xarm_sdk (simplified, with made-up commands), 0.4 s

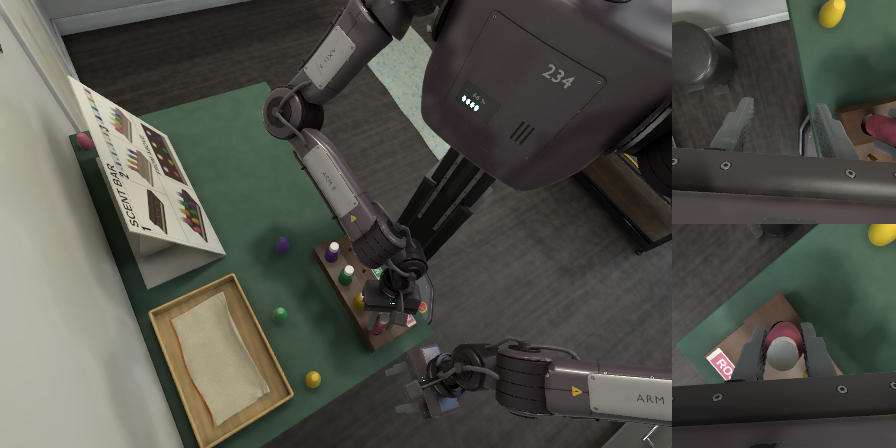R 334 81 93, 26 21 -94, 64 -77 0, 31. L 426 184 141, 28 -20 -94, -57 -82 0, 56. Base. Camera 639 52 909, -45 -22 -87, -66 74 15
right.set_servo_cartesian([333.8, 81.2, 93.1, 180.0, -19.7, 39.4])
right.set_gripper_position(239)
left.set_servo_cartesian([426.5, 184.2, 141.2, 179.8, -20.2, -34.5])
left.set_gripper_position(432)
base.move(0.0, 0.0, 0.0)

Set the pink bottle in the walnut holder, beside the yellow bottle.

right.set_servo_cartesian([333.4, 81.7, 89.2, 180.0, -19.8, 39.5])
right.set_gripper_position(163)
left.set_servo_cartesian([426.7, 184.0, 141.2, 179.9, -20.2, -34.5])
base.move(0.1, 0.0, 0.0)
